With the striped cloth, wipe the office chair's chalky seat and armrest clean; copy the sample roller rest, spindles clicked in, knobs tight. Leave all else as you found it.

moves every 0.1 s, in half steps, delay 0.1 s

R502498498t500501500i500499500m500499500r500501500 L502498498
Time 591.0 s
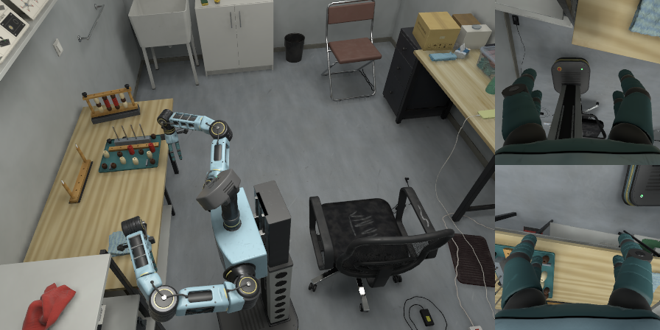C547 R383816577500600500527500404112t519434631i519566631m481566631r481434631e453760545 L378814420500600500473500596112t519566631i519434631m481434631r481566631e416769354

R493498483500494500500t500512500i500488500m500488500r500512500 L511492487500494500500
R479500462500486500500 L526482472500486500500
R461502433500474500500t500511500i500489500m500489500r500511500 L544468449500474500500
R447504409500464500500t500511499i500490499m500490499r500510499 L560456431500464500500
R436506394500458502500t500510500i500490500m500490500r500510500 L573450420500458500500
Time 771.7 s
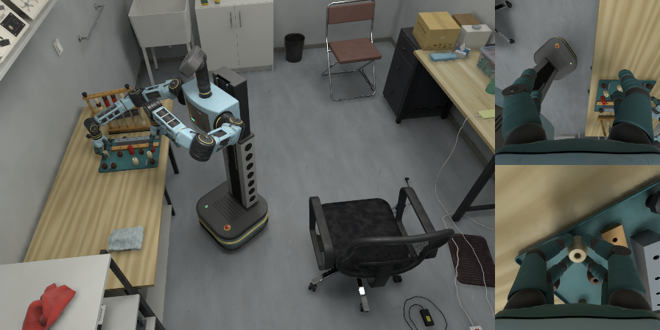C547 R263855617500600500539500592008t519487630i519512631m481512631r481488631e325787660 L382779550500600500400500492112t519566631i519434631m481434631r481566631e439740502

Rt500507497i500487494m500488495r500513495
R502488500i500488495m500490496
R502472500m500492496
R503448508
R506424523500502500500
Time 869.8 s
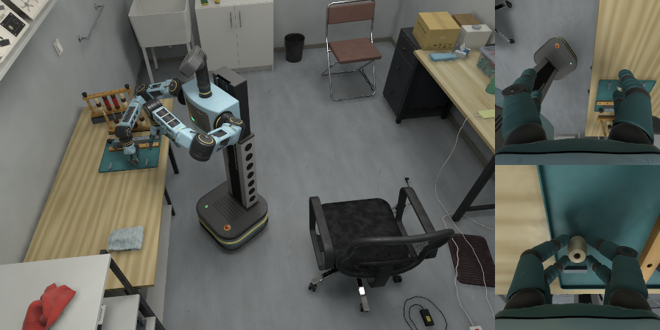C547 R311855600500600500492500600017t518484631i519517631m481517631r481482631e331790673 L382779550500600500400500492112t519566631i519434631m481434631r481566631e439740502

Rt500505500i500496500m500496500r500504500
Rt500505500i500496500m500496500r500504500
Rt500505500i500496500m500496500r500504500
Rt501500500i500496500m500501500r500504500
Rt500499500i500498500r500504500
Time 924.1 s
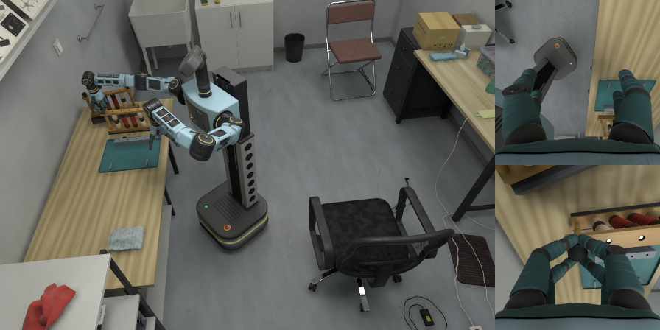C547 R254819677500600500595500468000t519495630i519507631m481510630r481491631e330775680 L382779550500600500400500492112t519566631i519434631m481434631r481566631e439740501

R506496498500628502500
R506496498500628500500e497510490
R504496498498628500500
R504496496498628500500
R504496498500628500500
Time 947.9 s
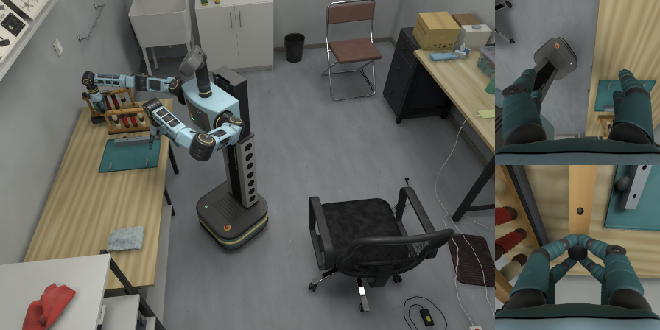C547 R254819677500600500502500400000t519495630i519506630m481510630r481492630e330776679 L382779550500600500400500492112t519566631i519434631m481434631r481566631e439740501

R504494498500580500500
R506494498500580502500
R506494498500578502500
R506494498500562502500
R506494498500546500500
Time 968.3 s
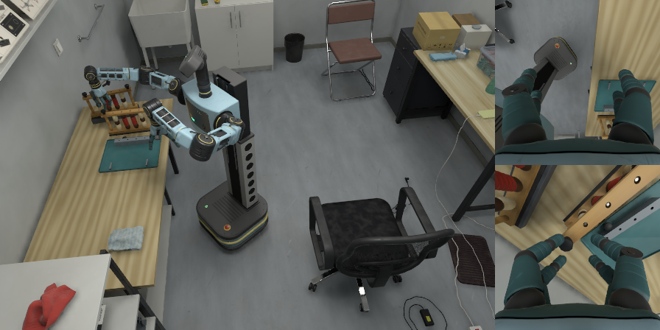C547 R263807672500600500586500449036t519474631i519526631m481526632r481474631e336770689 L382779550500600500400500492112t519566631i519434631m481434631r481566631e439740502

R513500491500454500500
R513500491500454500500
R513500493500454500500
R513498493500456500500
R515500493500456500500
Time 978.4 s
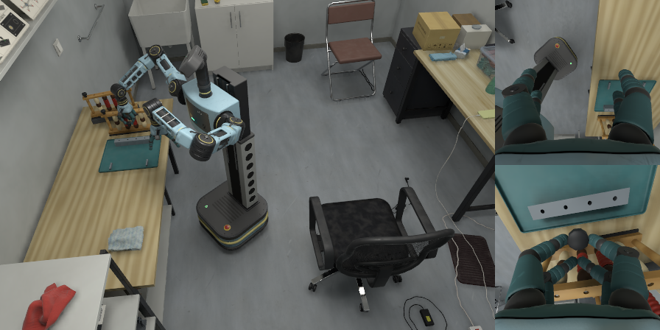C547 R301825659499600500400499506024t519481631i519521631m481507627r481493627e361742704 L382779550500600500400500492112t519566631i519434631m481434631r481566631e439740502

R577422544498496498500
R571442568
R563462589500496496500e603492520
R554482603e598526528
R547492606e590552531
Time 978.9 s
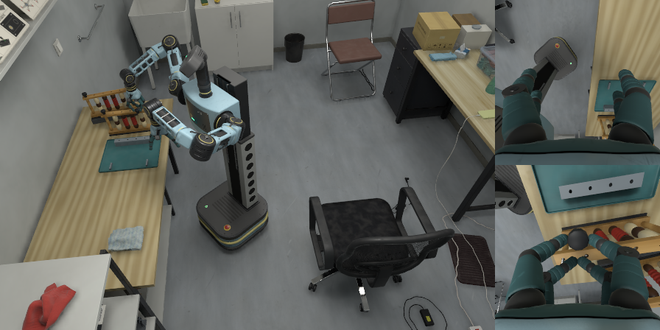C547 R316811673499600500400499504024t519481631i519521631m481507627r481493627e384737709 L382779550500600500400500492112t519566631i519434631m481434631r481566631e439740502

R541498592500498498500e572558526
R532500571e553552518
R521500542502498498500e529532510
hold
R503500506
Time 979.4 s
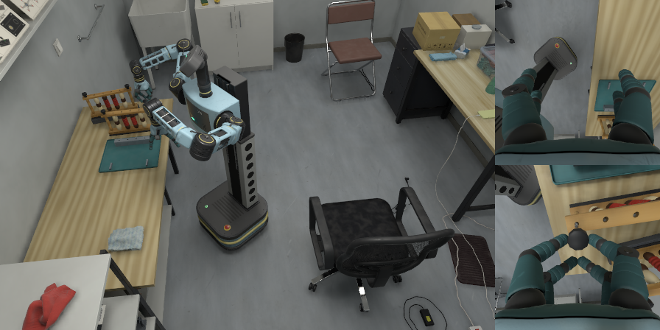C547 R323811689499600499400499502024t519481631i519521631m481507627r481493627e396746713 L382779550500600500400500492112t519566631i519434631m481434631r481566631e439740502

hold
hold
R504498500
hold
R504502496
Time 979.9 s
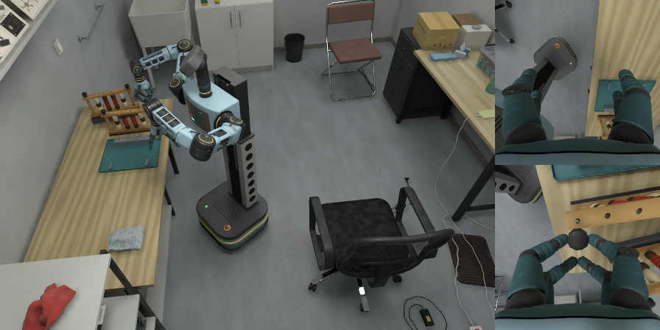C547 R323811689500600500400500502024t519481631i519521631m481507627r481493627e395746713 L382779550500600500400500492112t519566631i519434631m481434631r481566631e439740502

R503506488
R503512484
R503514482
R503514486
R503512490
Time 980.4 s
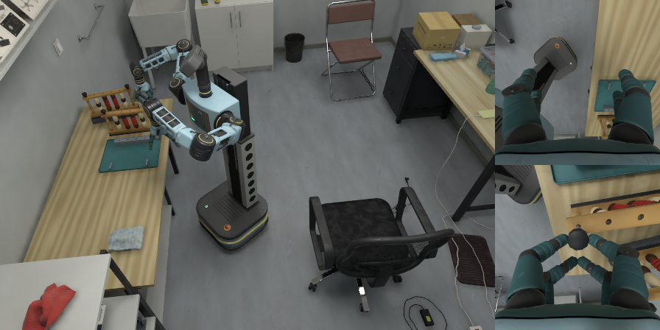C547 R323814686500600500400500502024t519481631i519521631m481507627r481493627e394746713 L382779550500600500400500492112t519566631i519434631m481434631r481566631e439740502

R502508496
hold
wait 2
R504500500
R504502500
R504504500
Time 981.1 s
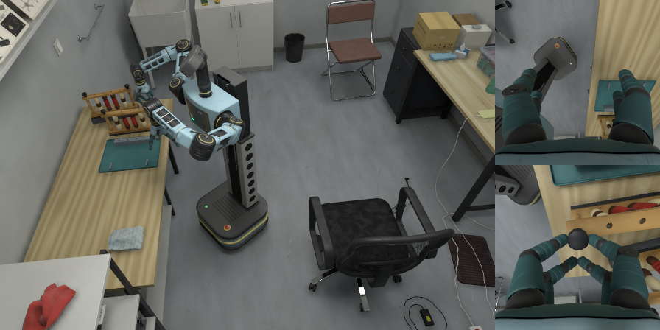C547 R323815686500600500400500502024t519481631i519521631m481507627r481493627e394746713 L382779550500600500400500492112t519566631i519434631m481434631r481566631e439740502

R502506500
R502508500t500508498
R502508500
R504508498
R504508498
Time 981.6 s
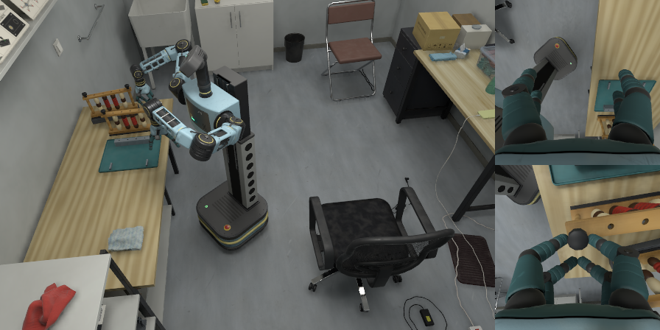C547 R323817686500600500400500502025t519480631i519521631m481507627r481493627e393746713 L382779550500600500400500492112t519566631i519434631m481434631r481566631e439740502

R504506498
hold
R504502498
hold
R502498500
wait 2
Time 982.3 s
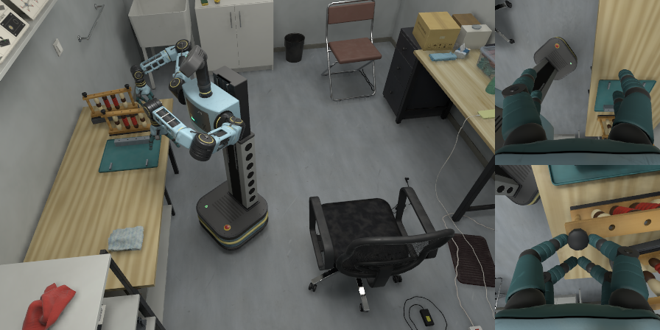C547 R323818686500600500400500502026t519480631i519522631m481507628r481493628e393746713 L382779550500600500400500492112t519566631i519434631m481434631r481566631e439740502

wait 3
Rt500507498i500489496
Rt500502500i500496499m500499500r500501500
Rt500499500i500501500m500501500r500499500
Rt500497500i500503500m500503500r500497500
Rt500495500i500505500m500505500r500495500
Rm500505500r500495500
Rt500499500i500501500m500509502r500491502
Ri500498500m500510503r500490503
R504498498i500498500m500510503r500490503
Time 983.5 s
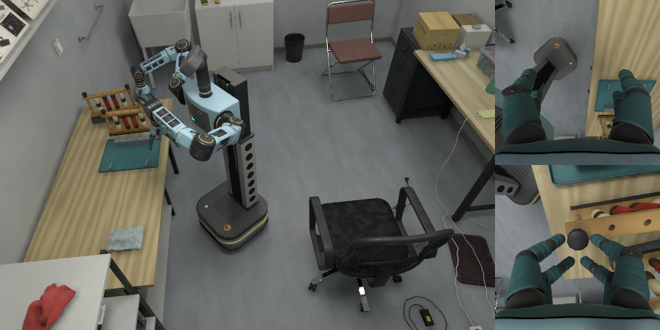C547 R323818686500600500400500502035t519475631i519526631m481515628r481485628e393746713 L382779550500600500400500492112t519566631i519434631m481434631r481566631e439740502

R503500492m500507502r500493502
R503500484500498500500m500505501r500495501
R502502476500488500500
R502502474500478500500t500499500
R502500480500470500500
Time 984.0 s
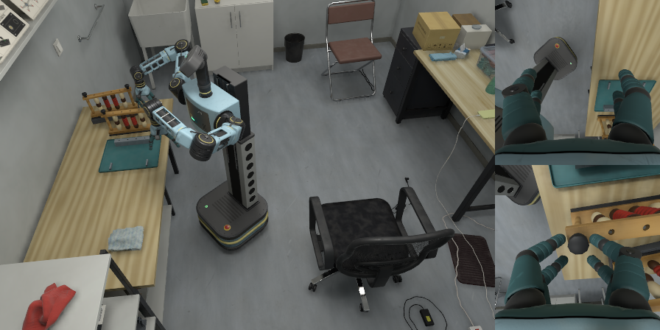C547 R323818683500600500400500498032t519476631i519525631m481524631r481476631e391747713 L382779550500600500400500492112t519566631i519434631m481434631r481566631e439740502

R501500490500468500500
R502498496500478502500
hold
hold
hold
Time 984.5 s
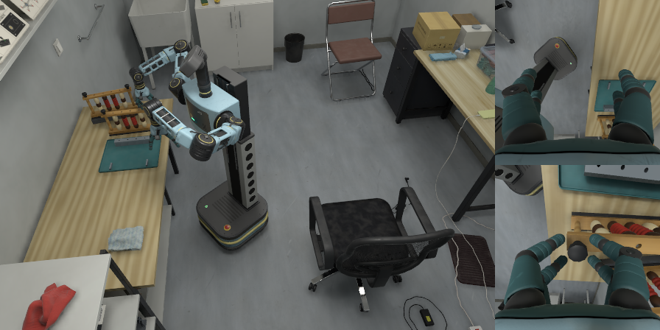C547 R323818681500600500402500482033t519475631i519525631m481524631r481476631e391747713 L382779550500600500400500492112t519566631i519434631m481434631r481566631e439740502

R502500500t500505500i500495500m500495500r500505500
hold
Rt500505500i500495500
Rt500505500i500495500m500495500r500505500
Rt500505500i500495500m500495500r500504500
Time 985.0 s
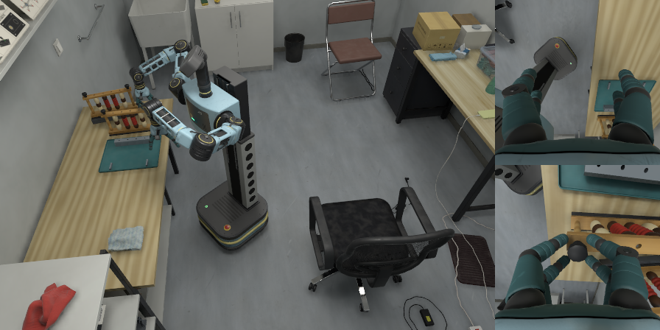C547 R323818681500600500402500482022t519481631i519519631m481519631r481481631e391747713 L382779550500600500400500492112t519566631i519434631m481434631r481566631e439740502

Rt500505500i500495500r500504500
Rt500505500i500495500m500495500r500504500
Rt500505500i500495500m500495500r500504500
Rt500505500i500495500r500504500
Rt500505500i500495500m500495500r500504500
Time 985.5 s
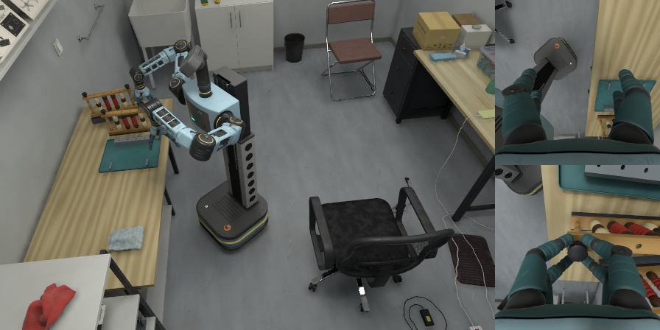C547 R323818681500600500402500482007t519489631i519512631m481513631r481487631e391747713 L382779550500600500400500492112t519566631i519434631m481434631r481566631e439740502

Ri500495500m500501500r500504500
Rt500502500i500499500m500499500r500501500
Rt499505497i500493497m500492497r500506497
Rt499508495i500487493m500486494r500512494
Rt500510495i500484492m500483492r500516493
R504498500500506500500t500509496
R504496500500514500500
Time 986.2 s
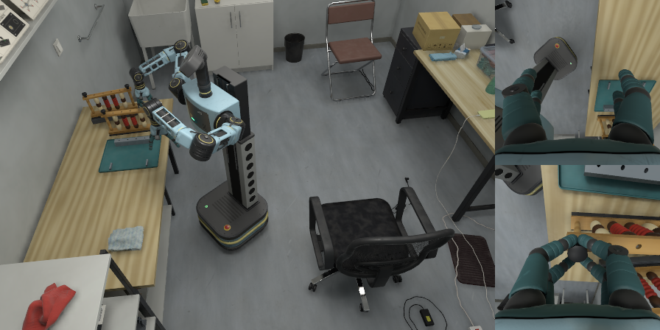C547 R323819681500600500402500482000t519494630i519507630m481510630r481490630e391747713 L382779550500600500400500492112t519566631i519434631m481434631r481566631e439740502

R504496500500532500500t499504498i500492496m500490495r500509496
R504496500500554500500
R504496500500586500500e498492498
R504496500500612500500t499505498i500490496m500488495r500510495
R504496500498628500500t500506497i500489495m500486494r500512494
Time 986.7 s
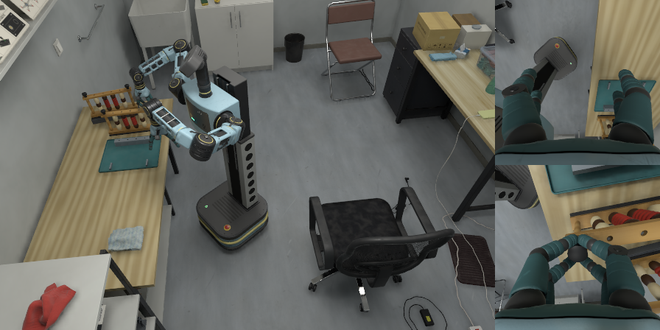C547 R323819681500600500402500521000t519494630i519508630m481511630r481490630e390745713 L382779550500600500400500492112t519566631i519434631m481434631r481566631e439740502

R504496500500634500500t500507497i500487494m500485493r500513494
R504496500500636500500e498482494
R504496500500636500500
R504496500500638502500
R504496500500638502500
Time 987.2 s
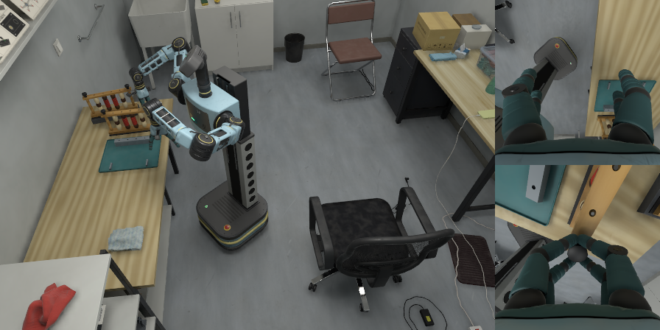C547 R323819681500600500467500594000t519494629i519507630m481510630r481491630e390740711 L382779550500600500400500492112t519566631i519434631m481434631r481566631e439740502

R504496500500636500500
R504496500500636500500e495476490
R504496498500636500500
R504496498500636500500
R504496498500636500500
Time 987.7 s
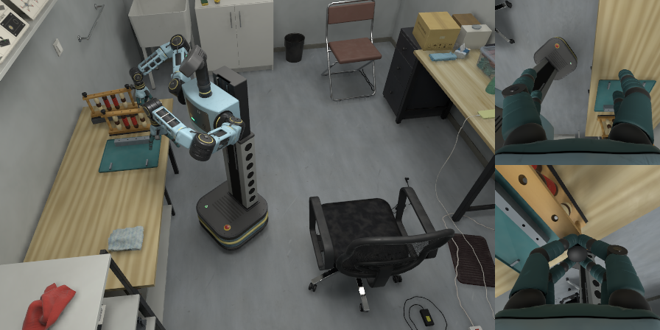C547 R323819681500600500565500576000t519494629i519507630m481509630r481491630e389734708 L382779550500600500400500492112t519566631i519434631m481434631r481566631e439739501

R504496498500636500500e493472483
R504496498500636500500e498490494
R504496498500636500500e498494496
R504496498500636500500e500502500
R504496500500638500500e500500500
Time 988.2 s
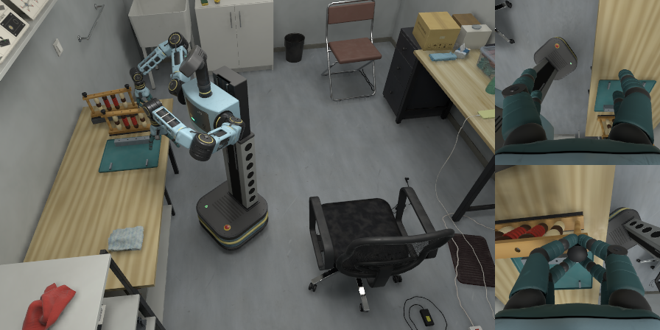C547 R323819681500600500598500482000t519494630i519507630m481509630r481491630e388731706 L382779550500600500400500492112t519566631i519434631m481434631r481566631e439740502

R504496500500636500500e498498498
R504496500500636500500e500500502
R504496498500636500500e498500500
R502496500500636500500e500506504
R502496500500636500500
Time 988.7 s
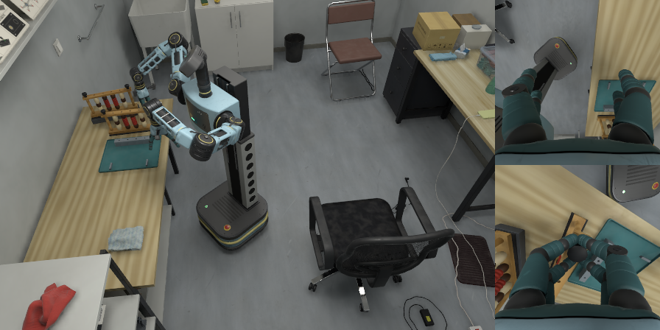C547 R323819681500600500534500406000t519494630i519507630m481509630r481491630e388731706 L382779550500600500400500492112t519566631i519434631m481434631r481566631e439740502

R502496500498636500500e495484490
R504496500500638500500
R504496500500630500500e493472481
R504494500500590500500
R504494500500546502500
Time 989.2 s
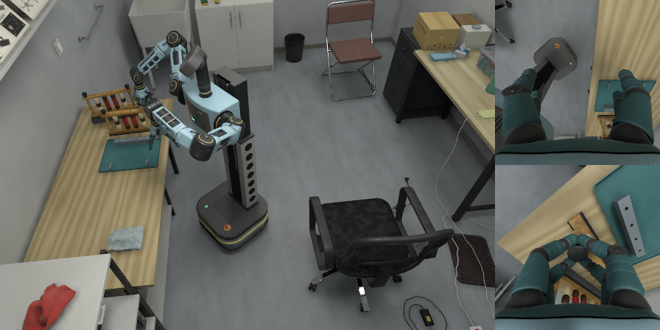C547 R323819681500600500438500421000t519494629i519507630m481509630r481491630e387726703 L382779550500600500400500492112t519566631i519434631m481434631r481566631e439740502

hold
Rt499504498i500493496m500491496r500508496
hold
hold
R502496500500496500500t499501500i500496498m500494498r500505498
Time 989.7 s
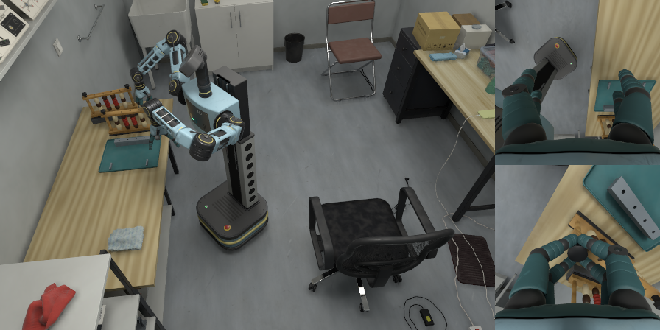C547 R323819681500600500429500429000t519494629i519508630m481510630r481490630e387726702 L382779550500600500400500492112t519566631i519434631m481434631r481566631e439740502

R502496500500492500500t499494501i500503500m500501500r500498500
R502496500500476500500t499490502i500508502m500506501r500494501
R504496500500456500500t499490501i500509501m500507500r500494500
R504496500500424500500t500492501i500509501m500506500r500494501
R504498500500398500500t500497500i500505500r500497500
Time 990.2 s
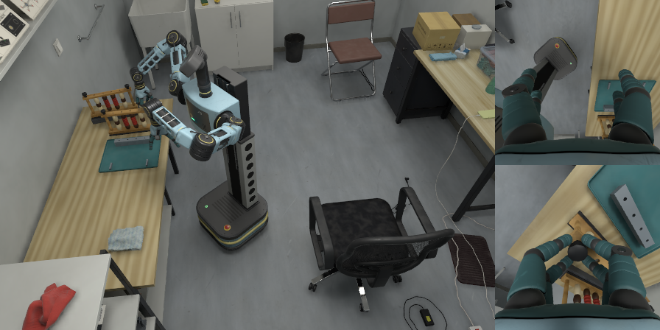C547 R323818681500600500449500414016t518483631i519516631m481516631r481484631e387728704 L382779550500600500400500492112t519566631i519434631m481434631r481566631e439740502

R502500500500380500500i500501500m500501500e506534523
R502498500500374500500t500501500
R502498498500372500500
R502498498500372500500i500499500e505530516
R502498500502372500500
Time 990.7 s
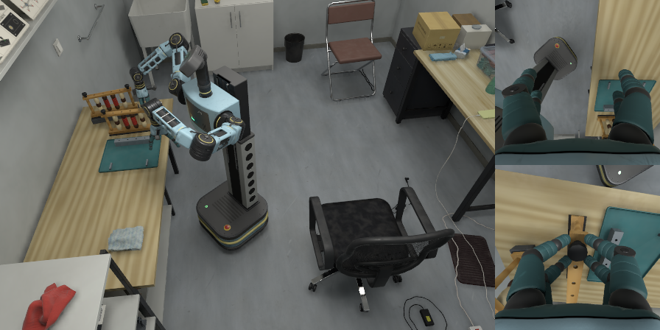C547 R323818681500600499540499409018t518483631i519517631m481517631r481483631e389734708 L382779550500600500400500492112t519566631i519434631m481434631r481566631e439740502

R502498500500372502500
R502498500500372502500e505528512
R504500498500374500500r500501500
R504500500502374500500
R504498500502372500500e501524510
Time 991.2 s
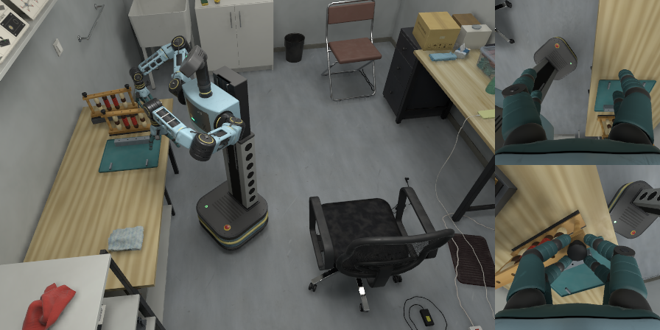C547 R323818681500600500598500482017t518483631i519517631m481517631r481483631e390740710 L382779550500600500400500492112t519566631i519434631m481434631r481566631e439740502

R502498500500372502500
R502498500500372502500
R502498500500372500500
R504498498500372500500e501522508
R504498498500372500500
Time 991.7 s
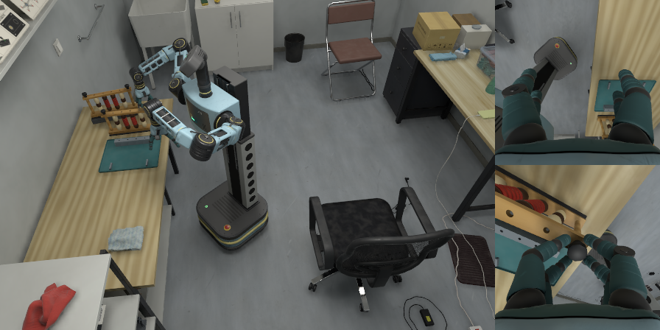C547 R323818681500600500570500572017t518483631i519517631m481517631r481484631e390744712 L382779550500600500400500492112t519566631i519434631m481434631r481566631e439740502

R502498500500372502500
R502498500500372502500e502520506
R502498500500374500500
R504500500500374500500
R504500500500372500500e502518504
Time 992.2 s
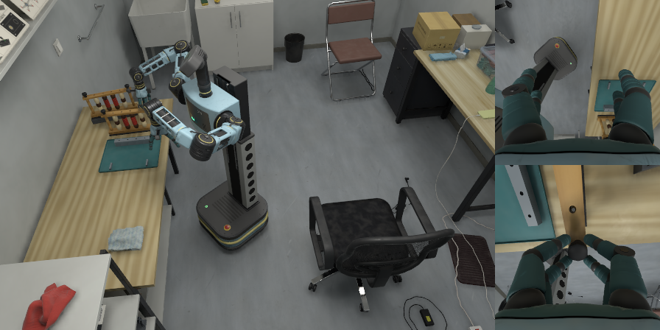C547 R323818681500600500480500598017t518483631i519517631m481517631r481484631e391748714 L382779550500600500400500492112t519566631i519434631m481434631r481566631e439739501

R502498500500372502500
R502498500500372502500
R502498500500372500500e498514504
R504498500502372500500
R502498498500372500500
